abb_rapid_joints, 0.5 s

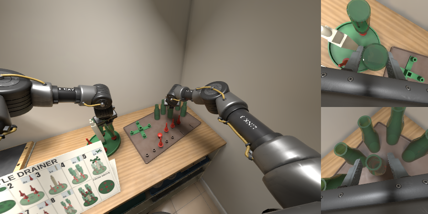R joints 88 7 -123 49 -42 -17 -30, 809 -203 146, 65 -15 -74, -22 -98 0, 56. L joints 102 18 -122 92 -70 -18 17, 639 247 195, 42 28 -87, 55 -84 -1, 49. Torso joints 856. Base. Head -9 40. Camera 135 -13 711, 75 -12 -65, -15 -99 0
T_ROB_R: MoveAbsJ [88.0,7.2,-123.2,48.7,-41.5,-17.0,-30.1], vmax, fine, tool0;
T_ROB_R: g_MoveTo 56.4;
T_ROB_L: MoveAbsJ [102.4,18.1,-122.2,91.8,-70.1,-17.8,16.5], vmax, fine, tool0;
T_ROB_L: g_MoveTo 48.8;
Set_torso [855.5];
Set_base [0.0,0.0,0.0];
Set_head [-8.7,40.2];

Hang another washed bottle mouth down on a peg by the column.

T_ROB_R: MoveAbsJ [88.1,7.3,-123.2,49.0,-41.5,-17.2,-29.9], vmax, fine, tool0;
T_ROB_L: MoveAbsJ [99.6,17.9,-123.0,90.2,-68.2,-19.9,15.8], vmax, fine, tool0;
T_ROB_L: g_MoveTo 39.0;
